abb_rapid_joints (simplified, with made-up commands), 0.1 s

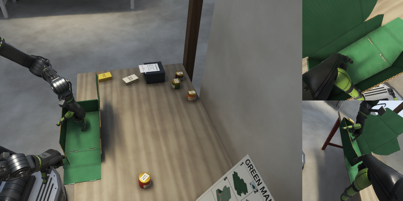R joints 42 63 -67 106 86 -36 -38, 426 -201 49, 12 7 -99, 40 91 11, 74, tips 15 -17 121, 21 104 125, 5 40 64, -9 37 59, -21 38 54. L joints 37 20 -52 98 33 -92 69, 438 41 36, -36 -25 -90, -89 -18 41, 73, tips 15 21 120, 20 -95 126, 6 -40 64, -9 -38 58, -21 -37 55. Torso joints 447. Base. Camera 824 -827 989, -1 75 -67, 100 2 1
T_ROB_R: MoveAbsJ [42.4,62.6,-67.4,106.2,85.8,-36.2,-37.9], v10, fine, tool0;
T_ROB_R: g_MoveTo 73.7;
T_ROB_R: Set_thumb [15.2,-16.8,121.2];
T_ROB_R: Set_index [21.2,103.7,124.9];
T_ROB_R: Set_middle [5.5,40.2,64.0];
T_ROB_R: Set_ring [-9.5,37.4,58.7];
T_ROB_R: Set_little [-21.0,37.9,54.3];
T_ROB_L: MoveAbsJ [37.1,19.7,-52.2,98.0,33.1,-92.1,69.4], v10, fine, tool0;
T_ROB_L: g_MoveTo 73.4;
T_ROB_L: Set_thumb [15.3,20.7,119.8];
T_ROB_L: Set_index [19.5,-95.2,126.0];
T_ROB_L: Set_middle [5.7,-40.3,63.6];
T_ROB_L: Set_ring [-9.5,-37.9,58.3];
T_ROB_L: Set_little [-21.0,-37.4,54.6];
Set_torso [446.9];
Set_base [0.0,0.0,0.0];

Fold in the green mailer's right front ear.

T_ROB_R: MoveAbsJ [45.7,56.3,-66.5,98.5,91.9,-42.2,-40.8], v400, fine, tool0;
T_ROB_R: g_MoveTo 75.6;
T_ROB_R: Set_thumb [15.2,-16.6,121.3];
T_ROB_R: Set_index [21.1,108.7,123.4];
T_ROB_R: Set_middle [5.5,40.2,63.9];
T_ROB_R: Set_ring [-10.0,37.4,59.3];
T_ROB_R: Set_little [-20.4,37.3,54.8];
T_ROB_L: MoveAbsJ [36.9,19.3,-52.2,96.3,34.3,-92.2,68.8], v80, fine, tool0;
T_ROB_L: g_MoveTo 75.5;
T_ROB_L: Set_thumb [16.1,18.3,121.0];
T_ROB_L: Set_index [21.5,-103.2,124.2];
T_ROB_L: Set_ring [-9.4,-37.8,59.1];
T_ROB_L: Set_little [-20.5,-37.5,54.5];
Set_base [0.1,0.0,0.0];
